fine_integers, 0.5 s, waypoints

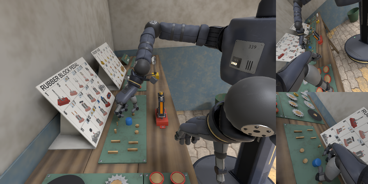R 593 -117 48, 0 -1 -100, 95 30 0, 24, tips 16 20 107, 17 74 108, 6 43 74, -10 40 66, -21 39 60. L 496 265 140, 1 0 -100, 11 99 0, 96, tips 15 12 123, 21 -106 124, 4 -106 125, -13 -107 122, -28 -104 102. Base. Camera 708 494 447, -24 -87 -42, -95 30 -7
59309,-11707,4849,18594,25314,-102,2372,1624,1971,10660,1668,7375,10775,580,4311,7389,-961,3997,6607,-2114,3899,5951,49644,26478,14005,1702,31279,32,9600,1503,1199,12308,2111,-10566,12423,401,-10620,12530,-1256,-10690,12154,-2816,-10437,10222,0,0,0

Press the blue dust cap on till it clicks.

59396,-11735,4163,18590,25283,-29,2393,1626,1941,10662,1666,7410,10770,578,4311,7399,-967,4004,6578,-2092,3893,5952,49602,26470,14060,1704,31278,27,9600,1502,1198,12309,2112,-10566,12424,401,-10620,12530,-1256,-10691,12154,-2816,-10436,10223,-3,1,2
